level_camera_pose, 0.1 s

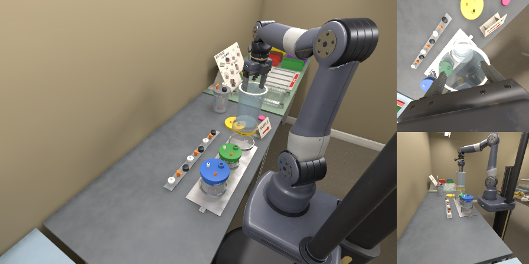R 240 414 812, 0 100 0, 87 0 49, 84. Base. Camera 1636, 1 63 78, 100 -2 0
R560603453500600500587500549084 B500500500

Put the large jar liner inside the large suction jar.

R559607453500600500587500549086
